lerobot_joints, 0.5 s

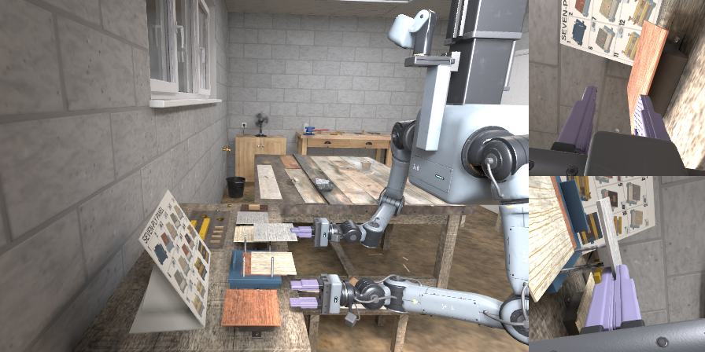R joints -8 26 -51 112 54 -6 98, 469 -146 128, 100 0 0, 0 0 100, 2. L joints -6 22 -46 100 48 -1 -75, 503 159 80, 100 0 0, 0 0 -100, 42. Torso joints 439. Base. Camera 624 915 597, -4 -97 -24, -100 3 3
{"right_j1.pos": -8.2, "right_j2.pos": 25.9, "right_j3.pos": -50.6, "right_j4.pos": 112.5, "right_j5.pos": 54.0, "right_j6.pos": -6.0, "right_j7.pos": 97.9, "right_grip.pos": 2, "left_j1.pos": -6.3, "left_j2.pos": 22.3, "left_j3.pos": -45.7, "left_j4.pos": 100.3, "left_j5.pos": 48.0, "left_j6.pos": -1.1, "left_j7.pos": -75.0, "left_grip.pos": 45, "t1.pos": 439.3, "forward.pos": 0.0, "left.pos": 0.0, "turn_left.pos": 0.0}

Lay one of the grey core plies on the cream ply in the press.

{"right_j1.pos": -7.2, "right_j2.pos": 16.3, "right_j3.pos": -55.2, "right_j4.pos": 106.2, "right_j5.pos": 56.6, "right_j6.pos": -2.1, "right_j7.pos": 92.8, "right_grip.pos": 0, "left_j1.pos": -6.3, "left_j2.pos": 22.3, "left_j3.pos": -45.7, "left_j4.pos": 100.1, "left_j5.pos": 48.0, "left_j6.pos": -1.0, "left_j7.pos": -75.0, "left_grip.pos": 45, "t1.pos": 440.0, "forward.pos": 0.0, "left.pos": 0.1, "turn_left.pos": 0.0}
